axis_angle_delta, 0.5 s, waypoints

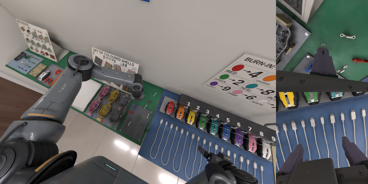R 296 -403 147, 34 0 -94, 0 -100 0, 94. L 449 143 34, 0 0 -100, 49 -87 0, 2. Base. Head 25 66. Camera 214 25 793, 37 17 -91, 42 -91 0

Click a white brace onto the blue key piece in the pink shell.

right position: 0.0 0.0 0.0
left position: -2.9 5.0 3.6; rotation: 0.03 0.02 1.00 12.1; gripper: 0.0
base: 0.0 0.0 0.0
head: -0.1 0.0
